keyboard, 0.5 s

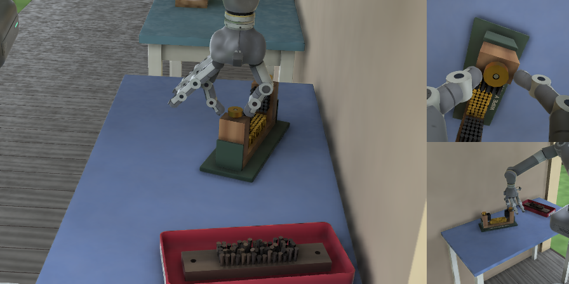R 67 578 1290, 0 100 0, -100 0 10, 40, tips 0 -33 176, 30 124 157, 0 31 178, -30 124 157. Camera 729, 2 46 89, 100 -4 0

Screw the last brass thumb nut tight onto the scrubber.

> d1 s2 x9 thumb 0 4 0 middle 0 -6 0
